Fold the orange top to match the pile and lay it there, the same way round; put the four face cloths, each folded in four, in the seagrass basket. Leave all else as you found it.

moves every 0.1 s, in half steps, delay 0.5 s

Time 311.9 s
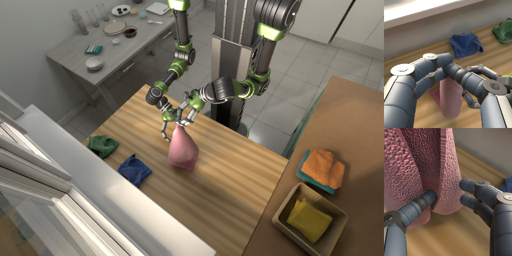C558 R462717370509547412403483481030t500476645i512523647m488523647e477689493 L474673366433556450448514585000t500502640i512497643m488494645e569689431

R500518506492506504500
R500520508493508502500
R500520508493506502500
R497522510491506501500
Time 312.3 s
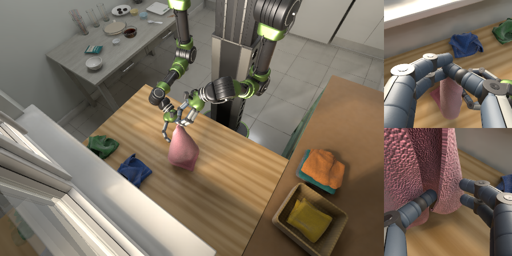C558 R462720371505543410403482486030t500476645i512523647m488523647e478689497 L474673366433556450448514585000t500502640i512497643m488494645e569689431

R497522510491506501500
R496524511491506501500
R496524511493506502500
R496524511493504502500
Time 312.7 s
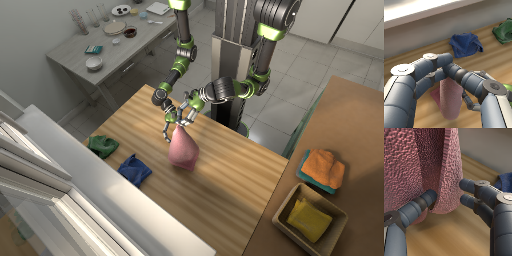C558 R461723372500540408403480491030t500476645i512523647m488523647e480689499 L474673366433556450448514585000t500502640i512497643m488494645e569689431

R495522509494504500500
R496518507494502500500
R496516507496502501500
R498512506496502501500
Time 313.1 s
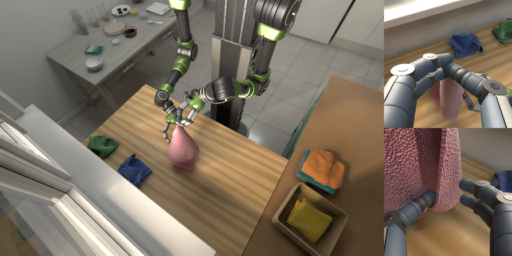C558 R461727373497535406403478495030t500476645i512523647m488523647e481688502 L474673366433556450448514585000t500502640i512497643m488494645e569689431

hold
hold
R501500503
hold
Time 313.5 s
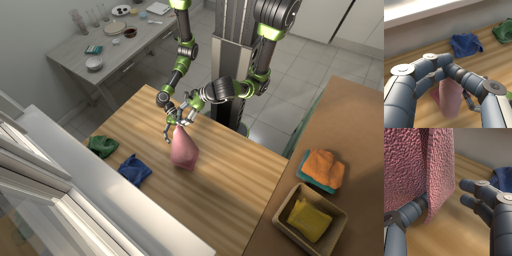C558 R460730374495532405403478498030t500476645i512523647m488523647e481688503 L474673366433556450448514585000t500502640i512497643m488494645e569689431

hold
hold
hold
hold
Ri500499500m500499500
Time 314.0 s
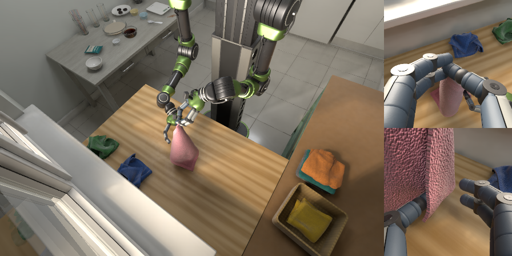C558 R459732375494530405403478499030t500476645i512523647m488523647e482688503 L474673366433556450448514585000t500502640i512497643m488494645e569689431

R504498501t500505499i500495499m500495499
R506498502t500503500i500496500m500496500
R508498502t500504500i500495500m500495500
Rt500503501i500496500m500496500
R507500504t500504501i500495500m500495500
Rt500504500i500495500m500495500
R508500502t500505500i500495500m500495500
R506498502i500498500m500498500
R508498502t500507498i500496499m500496499
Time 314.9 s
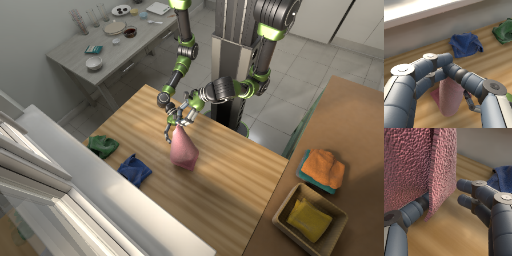C558 R460731375494530405403478499023t500479645i512519647m488519647e482688503 L474673366433556450448514585000t500502640i512497643m488494645e569689431

R508498502t500503500i500497500m500497500
Rt500505500i500495500m500495500
R505498504i500496500
Rt500504500i500495500m500495500
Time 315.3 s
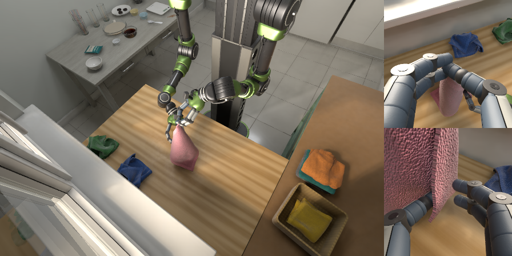C558 R461732375494530405403478499013t500484646i512514647m488514647e482688504 L474673366433556450448514585000t500502640i512497643m488494645e569689431

Rt500505500i500495500m500495500
Rt500505500i500495500m500495500
Rt500506500i500494500m500494500
Rt500501499i500493499m500493499
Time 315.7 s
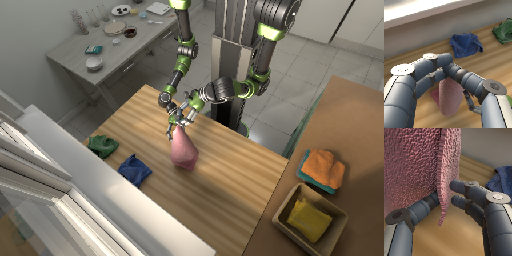C558 R462732375494530405403478499004t500489645i512510647m488510646e482688504 L474673366433556450448514585000t500502640i512497643m488494645e569689431

Rt500511495i500491496m500491496
Rt500520489i500484492m500484492
Rt500527485i500480489m500480489
Lt500489495
Lt500506505i500498503m500499502
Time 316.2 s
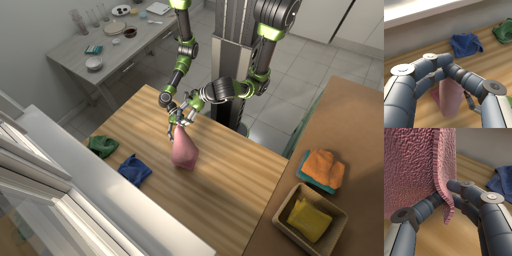C558 R462732376494530405403478499000t500492647i512507648m488507648e482688505 L474673366433556450448514585000t500502640i512497643m488494645e569689431

Lt500505505i500499503
Lt500503504m500500502
Lt500496498i500504498m500505498
Lt500486493i500512494m500513494
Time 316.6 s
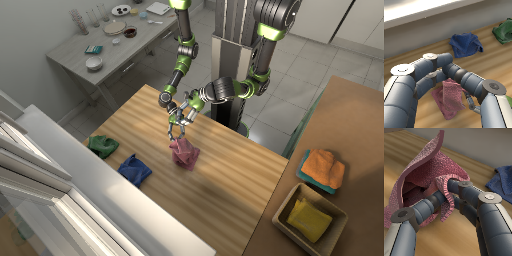C558 R462732376494530405403478499000t500493646i512504647m488505647e482688505 L474673366433556450448514585000t500501640i512497643m488497644e569689431

Lt500493497i500507497m500508497
Lt500500501i500501500m500502500
hold
hold
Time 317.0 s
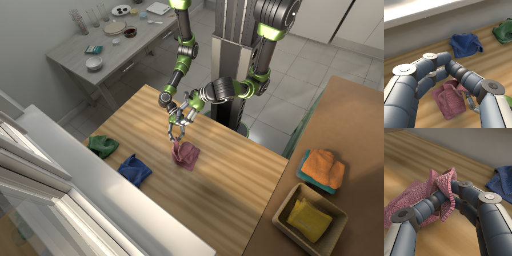C558 R462732376494530405403478499000t500493646i512504647m488505647e482688505 L474673366433556450448514585000t500505645i512496647m488495647e569689431

Lt500501500i500501500m500501499
hold
hold
Lt500499499
Lt500498500i500502499m500502499
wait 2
Lt500499500
Lt500500499i500501500m500501500
Lt500501500
hold
Lt500499500i500502499m500502499
hold
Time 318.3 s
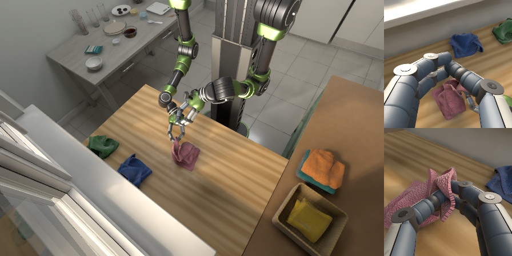C558 R462732376494530405403478499000t500493646i512504647m488505647e482688505 L474673366433556450448514585000t500504645i512496647m488496647e569689431

Li500501499
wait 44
L502500501503498499500
L500504500504496499500t500501500i500500499m500500499
L500506500509494499500t500505501i500495500m500495500
L500510500511490497500i500496500
L500514500516488497500t500509501i500492501m500492501
L501518498518486495500t500504500i500496500m500496500
L501524498521484494500t500506500i500494500m500495500
L501526498521482494500t500503500i500497500
L501530498521482494500t500504500i500496500m500496500
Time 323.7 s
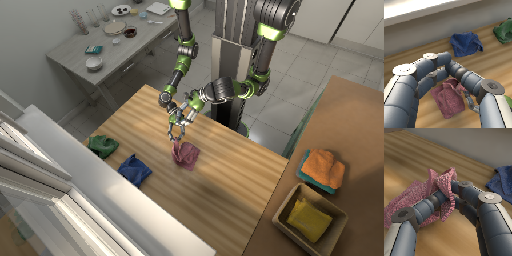C558 R462732376494530405403478499000t500493646i512504647m488505647e482688505 L474674366435557450447512584000t500505645i512495646m488495646e569689431

L501530498521482494500t500503500i500496500m500496500
L500534500523484495500t500503500
L500536500523484495500t500503500i500496500m500496500
L501538498523482495500
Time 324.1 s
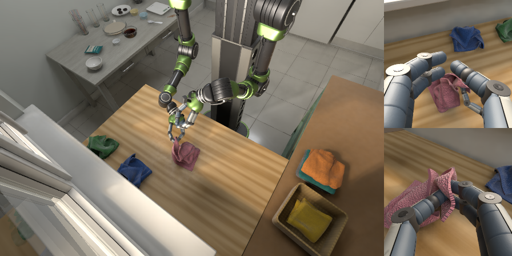C558 R462732376494530405403478499000t500493646i512504647m488505647e482688505 L474677366440564452441506581006t500512646i512489646m488489647e568689429

L501540498521482494500t500503500i500497500m500497500
L501542498521482494500
L500544500521482494500t500503500i500498500m500497500
L500544500522482496500i500498500m500498500
